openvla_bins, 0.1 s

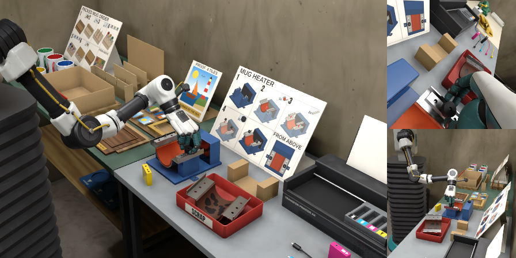R -17 64 1647, 0 88 48, 76 32 -57, 24, tips 9 28 123, 25 67 125, 5 66 124, -10 43 56, -22 42 51. Base. Camera 952, 0 -88 -48

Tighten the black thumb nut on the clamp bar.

128 127 128 128 90 108 111 131 126 128 127 128 128 128 130 128 128 127 129 128 127 131 128 128 128
